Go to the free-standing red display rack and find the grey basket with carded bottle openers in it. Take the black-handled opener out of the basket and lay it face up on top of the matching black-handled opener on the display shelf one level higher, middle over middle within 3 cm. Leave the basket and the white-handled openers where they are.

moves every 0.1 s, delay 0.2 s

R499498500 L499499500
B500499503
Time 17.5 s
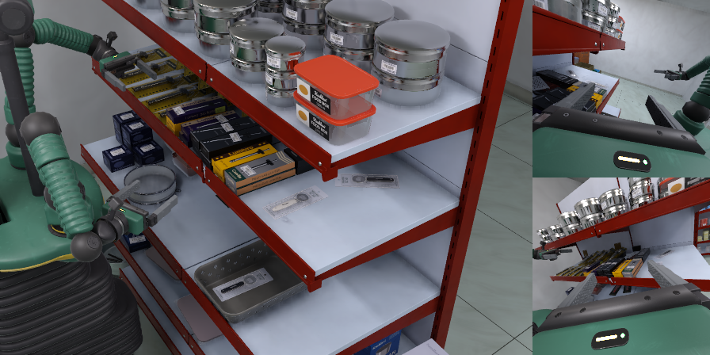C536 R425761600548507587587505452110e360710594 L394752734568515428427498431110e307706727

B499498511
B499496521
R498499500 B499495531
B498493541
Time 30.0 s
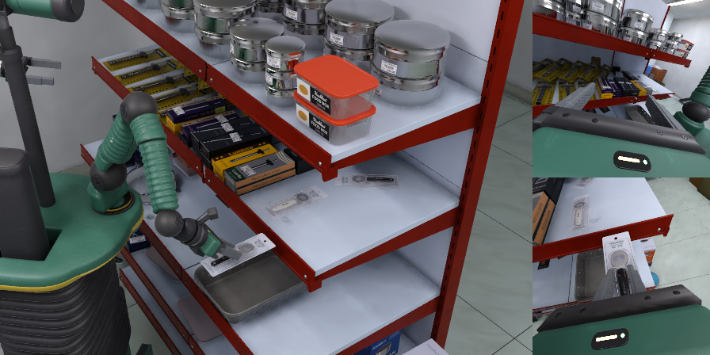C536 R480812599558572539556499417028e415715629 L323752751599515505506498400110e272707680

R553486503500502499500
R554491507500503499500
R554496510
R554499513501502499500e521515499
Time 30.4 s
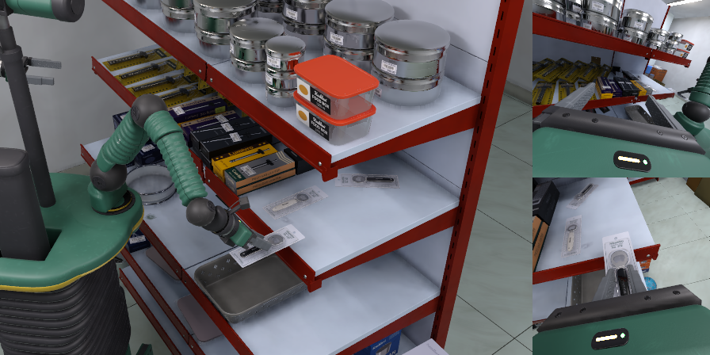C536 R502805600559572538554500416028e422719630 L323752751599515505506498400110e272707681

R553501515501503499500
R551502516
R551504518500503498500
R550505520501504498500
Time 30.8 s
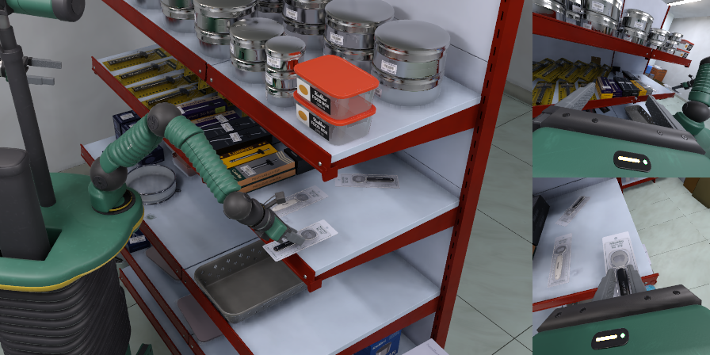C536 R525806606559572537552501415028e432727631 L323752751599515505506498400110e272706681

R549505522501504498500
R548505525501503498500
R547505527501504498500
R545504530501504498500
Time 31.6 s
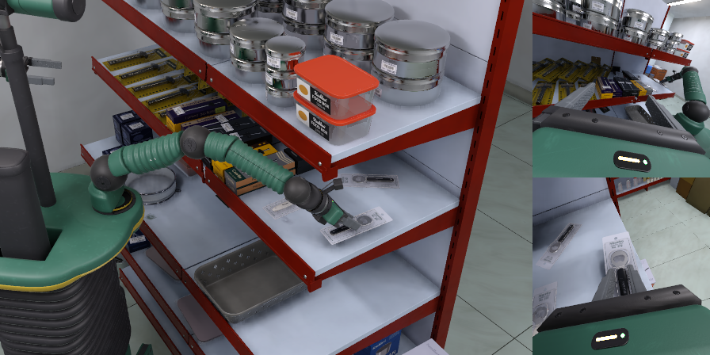C536 R565810629565568532544501410028e450749638 L323752751599515505506498400110e272706681

R528497546500505497500
R522497548500505497500
R517497550501506497500
R511498551501506498500
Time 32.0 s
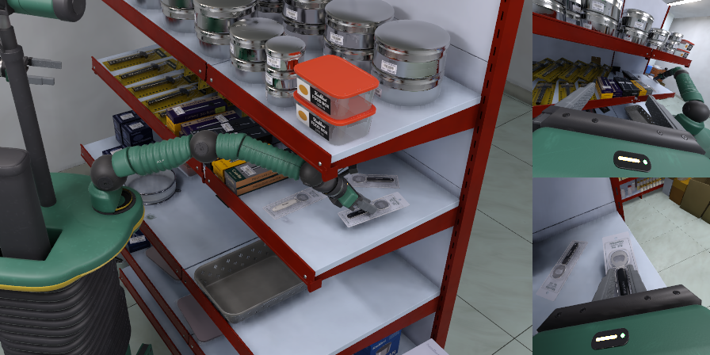C536 R578809649570566528537500407028e454757648 L323752751599515505506498400110e272706681

R505499553500506500500
R499500553499505501500
R494502552499505501500
R491504549500504502500e494507535
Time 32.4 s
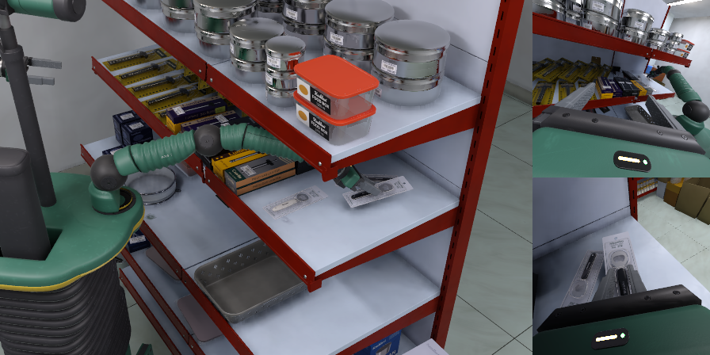C536 R582810672572565522529500404028e454759662 L323752752599515505506498400110e272706681

R489505544499504503500
R489506535499503503500
R491506524
R494505511500500501500
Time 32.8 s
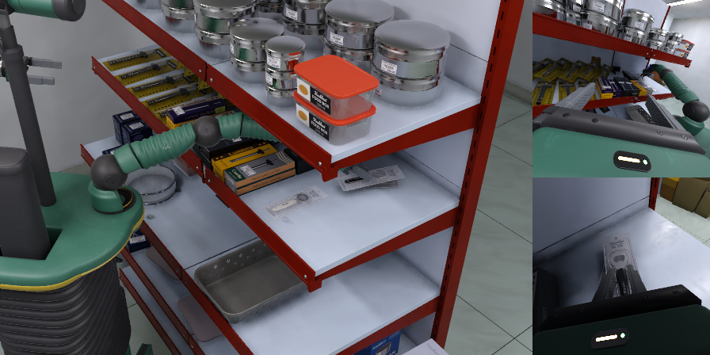C536 R578813691571568517523500403028e451761675 L323752752599515505506498400110e272706681

R496505502
R498504498
R499503498
R499501499
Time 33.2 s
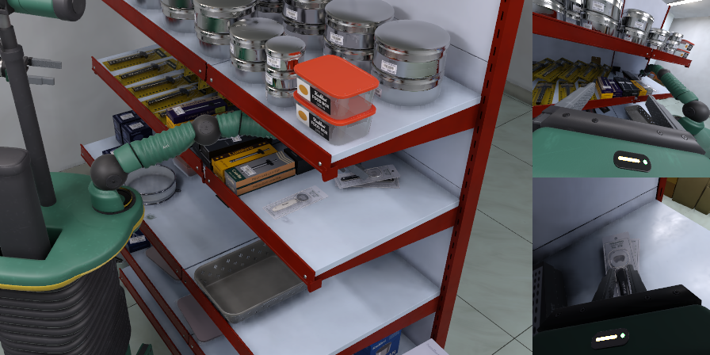C536 R577816694570569516523500403028e451762677 L323752751599515505506498400110e272706681

hold
R498499499
hold
hold
R498499499500500500524
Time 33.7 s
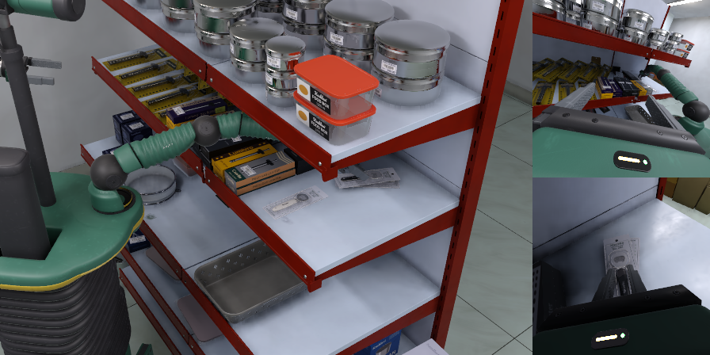C536 R577816694571569517523500403028e451762677 L323752752599515505506498400110e272706681

hold
hold
hold
R499496498
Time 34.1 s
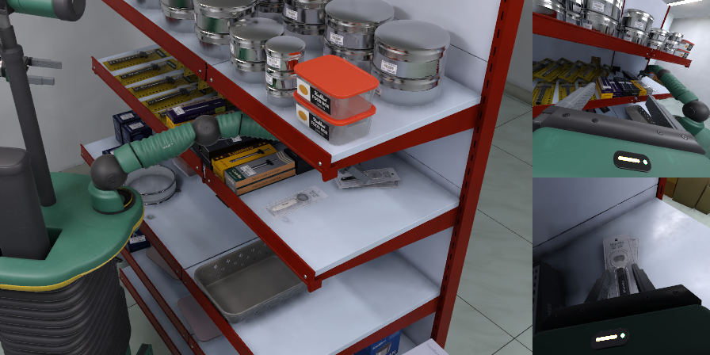C536 R577817694570569516523500403052e451762678 L323752752599515505506498400110e272706681

R500491495501499500500
R502486489502497499500
R505489474504492497500
R506496460506488495500
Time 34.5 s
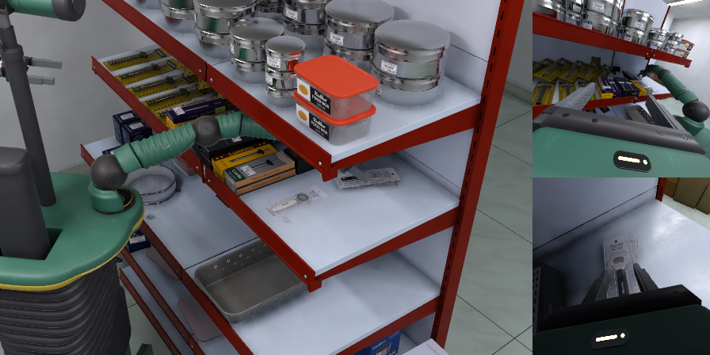C536 R578814693570569519525501403052e451762675 L323752752599515505506498400110e272706681

R498499455508486494500
R485498459508486493500
R468497472507488493500
R454495486505490494500e481457476
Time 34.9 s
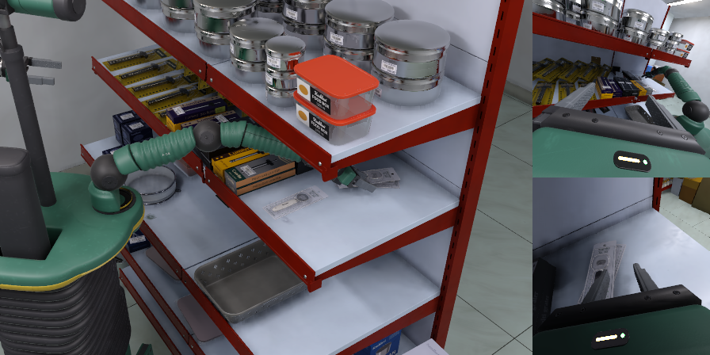C536 R577814676570560538542508410052e453754658 L323752751599515505505498400110e272706681

R446492499503493495500e476456488
R445491507501496497500
R447490513499498498500
R449490516497499499500
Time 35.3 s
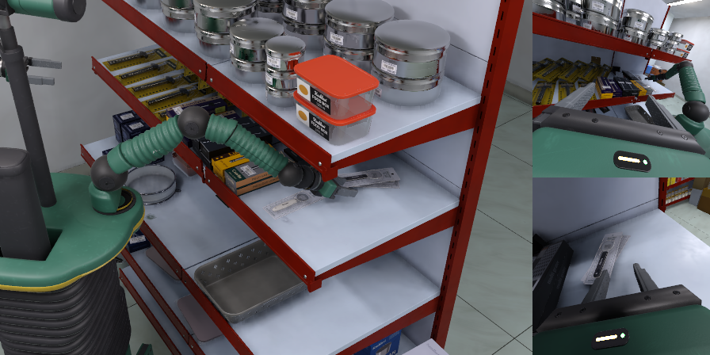C536 R557812674571552548551508415052e442735651 L323752751599515505506498400110e272707681

R450488518496500499500
R453487520496500500500
R461488518496500500500
R470490514496501500500
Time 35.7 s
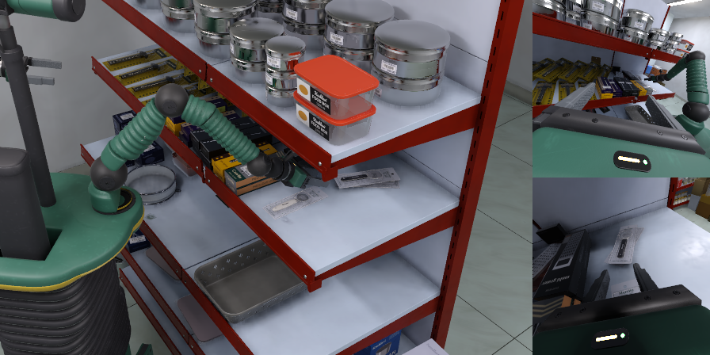C536 R536807681572552545551503414052e427720655 L323752752599515505506498400110e272706681

R483494507
hold
hold
hold
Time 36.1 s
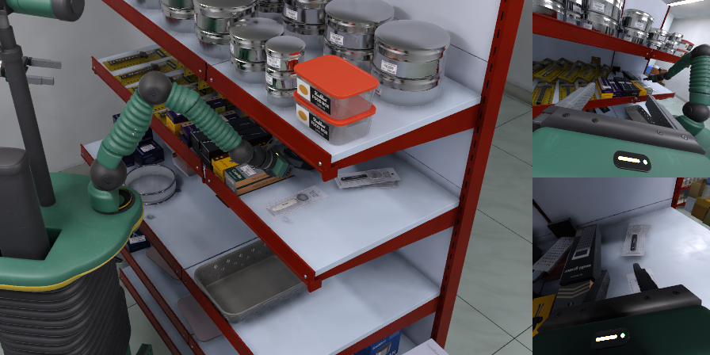C536 R528805685573554542550500413052e421715657 L323752752599515505506498400110e272706681

R499498499
hold
R498497499
R497497499
hold
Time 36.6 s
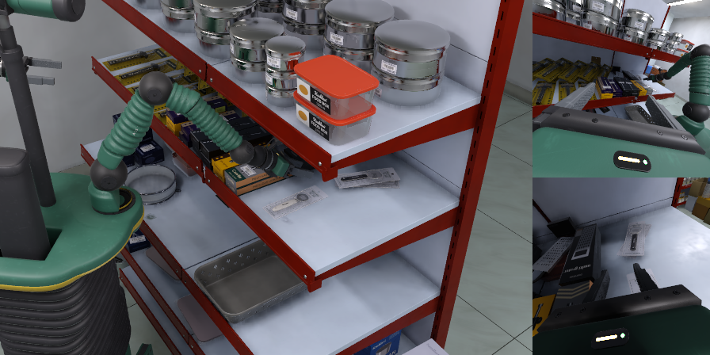C536 R528805685573554542550500414052e421715657 L323752752599515505506498400110e272706681

hold
hold
hold
hold
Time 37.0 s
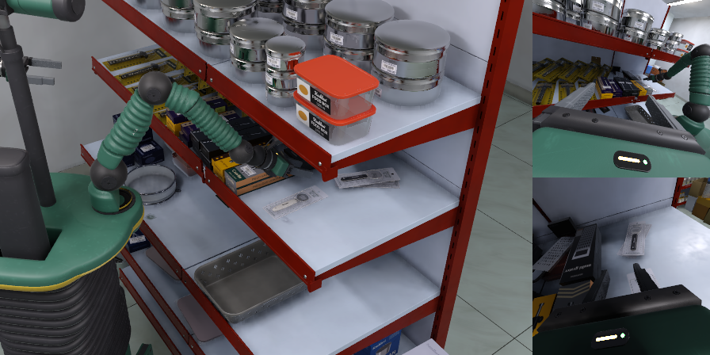C536 R528805685573554542550500414052e420715657 L323752752599515505506498400110e272706681

hold
hold
hold
hold
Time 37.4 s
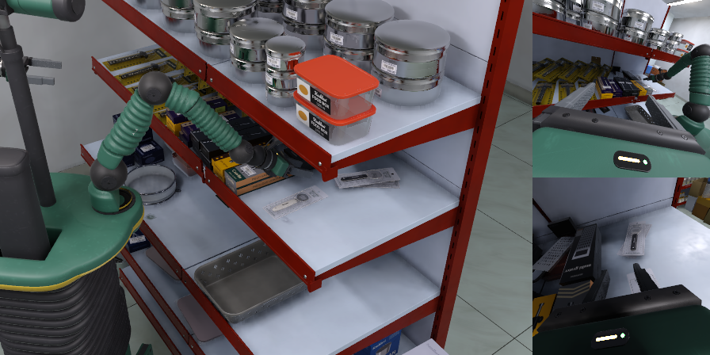C536 R528805685573554542550500414052e420715657 L323752752599515505506498400110e272706681

hold
hold
hold
hold
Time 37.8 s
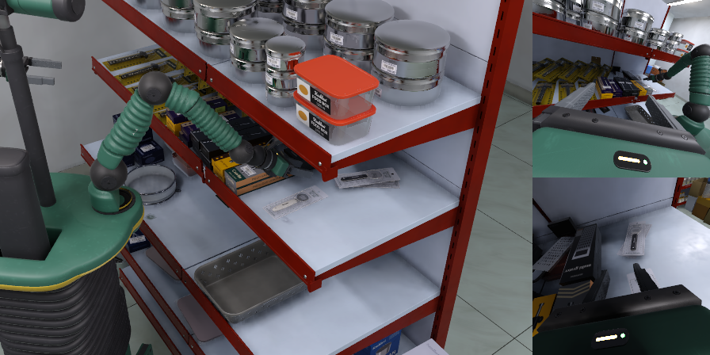C536 R528805685573554542550500414052e420715657 L323752752599515505506498400110e272706681

done
